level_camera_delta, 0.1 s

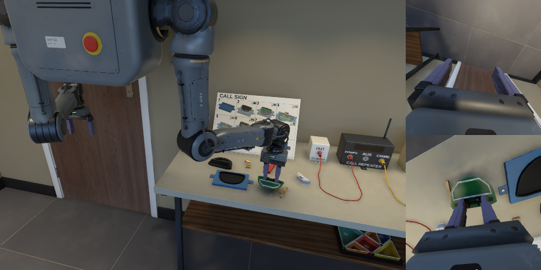R 283 606 886, 0 100 -1, -90 0 43, 35. L -567 523 1126, 0 100 0, -99 0 16, 94. Base. Camera 1416, 0 43 90, 100 -1 0

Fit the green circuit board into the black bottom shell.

R445503523500481500492 L500500500 B500500500
